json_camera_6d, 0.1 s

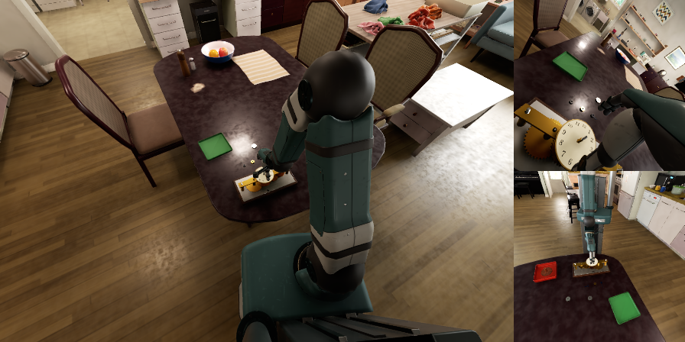R 32 -17 858, 0 51 86, -28 -82 49, 96, tips 16 -9 123, 24 103 125, 7 104 125. Base. Camera 863, 0 -54 -84
{"arm": {"position": [0.032, -0.017, 0.858], "rotation": [-0.959, 0.246, -0.143, -0.285, -0.825, 0.489], "gripper": 0.096, "thumb": [0.016, -0.009, 0.123], "index": [0.024, 0.103, 0.125], "middle": [0.007, 0.104, 0.125]}, "base": [0.000, 0.000, 0.000]}

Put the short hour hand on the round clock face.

{"arm": {"position": [0.034, -0.036, 0.867], "rotation": [-0.963, 0.231, -0.136, -0.268, -0.824, 0.499], "gripper": 0.070, "thumb": [0.015, 0.007, 0.124], "index": [0.024, 0.090, 0.125], "middle": [0.007, 0.092, 0.125]}, "base": [0.000, 0.000, 0.000]}
